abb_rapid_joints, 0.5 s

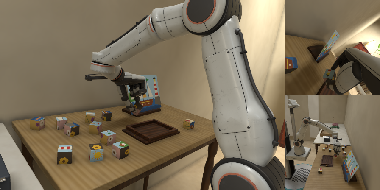R joints -1 18 100 -88 84 68, 626 -199 101, -13 -41 -90, 39 -86 33, 19, tips 22 39 176, 21 95 177, 9 64 89, -14 60 80, -31 59 72. Torso joints 335. Base. Camera -23 416 349, 69 -70 -21, -69 -71 11
MoveAbsJ [-1.5,17.6,99.5,-88.1,83.6,68.2], vmax, fine, tool0;
g_MoveTo 18.7;
Set_thumb [21.6,39.4,176.1];
Set_index [21.1,94.7,177.3];
Set_middle [9.2,64.3,88.9];
Set_ring [-13.9,60.0,79.7];
Set_little [-31.0,59.2,72.4];
Set_torso [335.2];
Set_base [0.0,0.0,0.0];

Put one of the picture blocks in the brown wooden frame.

MoveAbsJ [-0.9,18.9,97.5,-88.5,92.6,80.9], vmax, fine, tool0;
g_MoveTo 3.2;
Set_thumb [22.9,60.3,170.0];
Set_index [24.3,74.0,171.5];
Set_middle [9.2,64.4,88.9];
Set_ring [-14.1,60.3,79.3];
Set_little [-30.3,58.8,72.9];
